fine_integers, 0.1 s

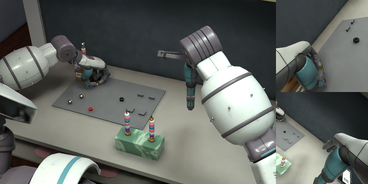R 590 -403 306, 0 0 -100, 100 0 0, 119, tips 21 -14 152, 30 130 154, 6 130 155. L 916 54 5, 1 -1 -100, -77 64 -2, 0, tips 24 -43 133, 27 -72 135, 9 -53 89. Base. Camera -407 -519 1071, 76 22 -61, 26 -96 -3
58960,-40311,30582,22212,22209,-2,11900,2130,-1359,15191,2994,12959,15360,576,13026,15452,91636,5373,472,-13325,28363,-282,0,2385,-4279,13259,2700,-7191,13476,857,-5317,8930,0,0,0

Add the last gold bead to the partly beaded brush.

58995,-40292,30584,22212,22209,-2,11900,2124,-1353,15192,2996,12954,15362,572,13022,15453,91642,5379,420,-13322,28362,-276,0,2445,-4509,13189,2704,-6990,13406,857,-5328,8526,1,1,0
